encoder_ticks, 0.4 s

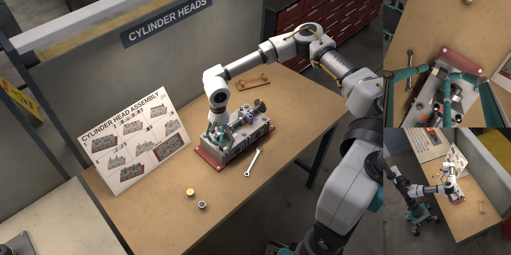R joints 94 35 -108 92 -87 75 -115, 519 -98 956, 0 0 -100, 99 -16 0, 36, tips 0 -54 200, 9 5 201, -8 4 199. Torso joints 440. Base. Camera 7 499 1952, 50 -44 -75, -74 -67 -10
3121,2448,822,3098,1055,2896,742,36,0,-54,200,9,5,201,-8,4,199,440,0,0,2048

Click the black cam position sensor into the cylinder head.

3111,2447,818,3100,1044,2885,747,35,0,-54,200,8,4,200,-8,5,200,440,0,0,2048
